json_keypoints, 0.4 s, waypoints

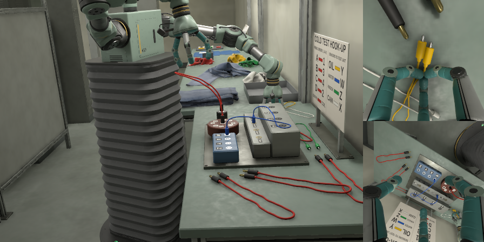R 472 -287 371, 22 -5 -97, -36 92 -13, 100, tips 0 -58 147, 50 29 147, -50 29 146. L 582 325 2, 0 0 -100, -72 -69 0, 3, tips 0 10 131, 8 -4 130, -8 -4 131. Base. Camera 1077 -1469 561, -47 83 -29, 88 47 -8
{"right": {"points": [444.9, -281.5, 487.9, 493.1, -342.5, 378.6, 450.1, -231.7, 363.5], "thumb": [0.0, -58.2, 146.9], "index": [49.7, 28.8, 146.7], "middle": [-50.3, 29.1, 146.3]}, "left": {"points": [582.2, 324.5, 122.1, 574.1, 316.8, 2.1, 590.4, 332.4, 2.1], "thumb": [0.0, 9.8, 131.2], "index": [7.6, -4.4, 130.5], "middle": [-8.1, -4.4, 131.0]}, "base": [0.0, 0.0, 0.000]}

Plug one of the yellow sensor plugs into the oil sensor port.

{"right": {"points": [444.5, -286.8, 482.6, 494.8, -348.5, 374.5, 455.9, -235.8, 359.0], "thumb": [0.0, -58.1, 146.9], "index": [49.9, 29.0, 146.7], "middle": [-50.4, 29.1, 146.3]}, "left": {"points": [534.1, 289.4, 142.1, 526.2, 283.7, 22.0, 542.3, 295.5, 22.1], "thumb": [0.0, 1.9, 126.5], "index": [-3.2, 1.8, 122.8], "middle": [3.0, 1.7, 122.6]}, "base": [0.0, 0.1, 0.000]}
